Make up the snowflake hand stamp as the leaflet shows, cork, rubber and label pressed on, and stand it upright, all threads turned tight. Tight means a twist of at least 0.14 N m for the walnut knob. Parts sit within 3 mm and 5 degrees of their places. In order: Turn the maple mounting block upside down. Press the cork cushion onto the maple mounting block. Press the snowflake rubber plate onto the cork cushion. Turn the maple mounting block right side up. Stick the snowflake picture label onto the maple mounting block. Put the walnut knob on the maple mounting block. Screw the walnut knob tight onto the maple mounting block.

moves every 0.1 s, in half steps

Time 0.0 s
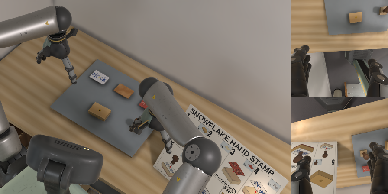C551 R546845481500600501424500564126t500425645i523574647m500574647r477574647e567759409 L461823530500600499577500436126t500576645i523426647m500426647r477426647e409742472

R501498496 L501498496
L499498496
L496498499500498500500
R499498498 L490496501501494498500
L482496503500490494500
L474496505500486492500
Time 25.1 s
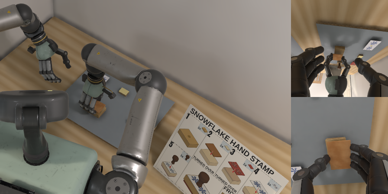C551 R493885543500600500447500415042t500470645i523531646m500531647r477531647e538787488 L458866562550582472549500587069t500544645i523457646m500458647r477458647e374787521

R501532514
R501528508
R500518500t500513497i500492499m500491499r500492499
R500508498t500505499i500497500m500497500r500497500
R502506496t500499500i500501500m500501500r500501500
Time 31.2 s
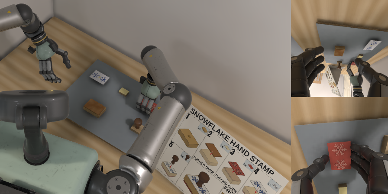C551 R549892552500600499447499415046t500468645i523532647m500532647r477532647e558794482 L458866561550582472549500587069t500544645i523457646m500458647r477458647e373787521

Rt500505500r500501500
Rt500505499i500497499m500497499r500496499
R500498498t500511497i500492498m500492498r500491498
R500492498t500517495i500488498m500488498r500488498
R498480498t500517495
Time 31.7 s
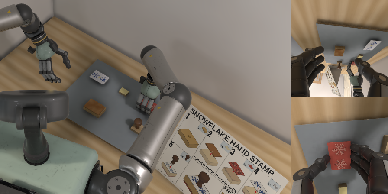C551 R549892552500600499447499415043t500470645i523531646m500531646r477531647e558794482 L458866561550582472549500587069t500544645i523457646m500458647r477458647e373787521

R494462497t500518495i500489498m500488498r500488498
R481454492m500489498r500489498
R455456489
R427468486
R405480484
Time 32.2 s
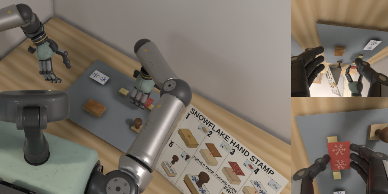C551 R540882551500600500447500415043t500470645i523531646m500530647r477530647e556788482 L458866561550582472549500587069t500544645i523457646m500458647r477458647e373787521

R393488483
R389490482
R389492480
R391492481e446498520
R393494481e442498520
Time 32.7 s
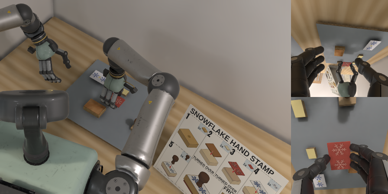C551 R510880547500600500447500415043t500470645i523531646m500530647r477530647e546786486 L458866561550582472549500587069t500544645i523457646m500458647r477458647e373787521

R409498484e448502517
R431506487
R461510492
R485510494
hold
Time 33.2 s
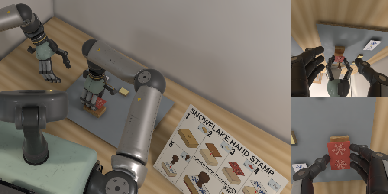C551 R494881545500600500447500415043t500470645i523531646m500530647r477530647e537787489 L458866562550582472549500587069t500544645i523457646m500458647r477458647e374787521

R500500496
hold
hold
R500506498
R500516498
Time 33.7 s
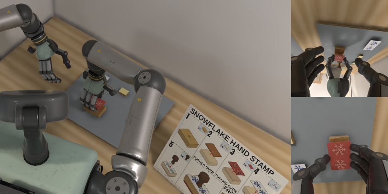C551 R494883545500600500447500415043t500470645i523531646m500530647r477530647e537788489 L458866561550582472549500587069t500544645i523457646m500458647r477458647e373787521

R500528498
R498532498
R498526496
R500516496t500514496i500492498m500492498r500492498
R502508496t500505499i500497500m500497500r500497500
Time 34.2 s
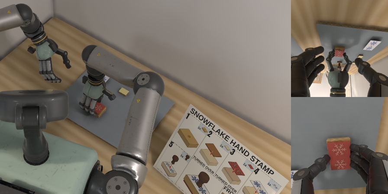C551 R493889545500600500447500415043t500470645i523531646m500531647r477531647e536792490 L458866562550582472549500587069t500544645i523457646m500458647r477458647e373787521

R502504498t500499500i500501500m500501500r500501500
hold
Rt500499500i500501500m500501500r500501500
Rt500499500i500501500m500501500r500501500
Rt500497500i500503500m500503500r500503500
Rt500492500i500507500m500506500r500506500
